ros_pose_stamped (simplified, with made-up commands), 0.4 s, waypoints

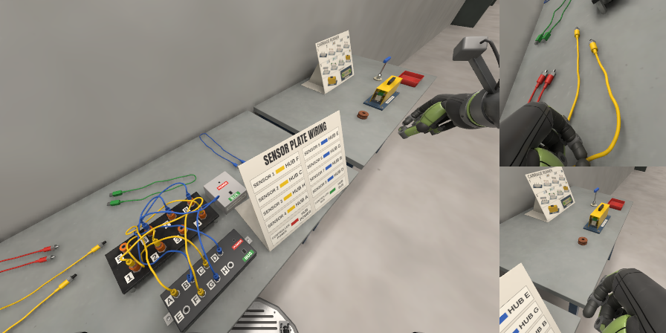R 466 -355 342, 30 36 -88, 77 -64 0, 11, tips 18 29 107, 17 66 108, 7 44 74, -10 40 66, -21 39 59. L 76 680 15, -1 0 -100, -91 42 1, 0, tips 17 -40 107, 19 -54 108, 7 -45 63, -10 -41 57, -22 -41 51. Base. Head 0 48. Camera 99 2 619, 67 0 -74, 0 -100 0
right_pose: {position: {x: 0.4665, y: -0.3546, z: 0.3425}, orientation: {x: -0.878, y: -0.413, z: -0.218, w: 0.103}}
right_gripper: {position: 0.0110}
right_thumb: {thumb_x: 0.0176, thumb_y: 0.0288, thumb_z: 0.1066}
right_index: {index_x: 0.0174, index_y: 0.0657, index_z: 0.1077}
right_middle: {middle_x: 0.0065, middle_y: 0.0438, middle_z: 0.0741}
right_ring: {ring_x: -0.0096, ring_y: 0.0403, ring_z: 0.0656}
right_little: {little_x: -0.0211, little_y: 0.0390, little_z: 0.0593}
left_pose: {position: {x: 0.0762, y: 0.6799, z: 0.0153}, orientation: {x: 0.537, y: -0.843, z: -0.003, w: 0.003}}
left_gripper: {position: 0.0000}
left_thumb: {thumb_x: 0.0174, thumb_y: -0.0400, thumb_z: 0.1069}
left_index: {index_x: 0.0188, index_y: -0.0535, index_z: 0.1083}
left_middle: {middle_x: 0.0066, middle_y: -0.0447, middle_z: 0.0627}
left_ring: {ring_x: -0.0099, ring_y: -0.0413, ring_z: 0.0567}
left_little: {little_x: -0.0216, little_y: -0.0415, little_z: 0.0513}
base: {forward: 0.0000, left: 0.0000, turn_left: 0.000}
head: {pan: 0.001, tilt: 0.839}

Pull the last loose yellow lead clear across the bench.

right_pose: {position: {x: 0.4654, y: -0.3554, z: 0.3427}, orientation: {x: -0.878, y: -0.413, z: -0.219, w: 0.104}}
right_gripper: {position: 0.0113}
right_thumb: {thumb_x: 0.0176, thumb_y: 0.0287, thumb_z: 0.1066}
right_index: {index_x: 0.0179, index_y: 0.0661, index_z: 0.1074}
right_middle: {middle_x: 0.0065, middle_y: 0.0439, middle_z: 0.0743}
right_ring: {ring_x: -0.0096, ring_y: 0.0404, ring_z: 0.0651}
right_little: {little_x: -0.0208, little_y: 0.0389, little_z: 0.0594}
left_pose: {position: {x: 0.0310, y: 0.6449, z: 0.0203}, orientation: {x: 0.608, y: -0.794, z: -0.001, w: 0.000}}
left_gripper: {position: 0.0002}
left_thumb: {thumb_x: 0.0185, thumb_y: -0.0466, thumb_z: 0.1032}
left_index: {index_x: 0.0201, index_y: -0.0472, index_z: 0.1046}
left_middle: {middle_x: 0.0066, middle_y: -0.0446, middle_z: 0.0631}
left_ring: {ring_x: -0.0100, ring_y: -0.0422, ring_z: 0.0563}
left_little: {little_x: -0.0210, little_y: -0.0408, little_z: 0.0514}
base: {forward: -0.0001, left: 0.0000, turn_left: 0.000}
head: {pan: -0.001, tilt: 0.837}
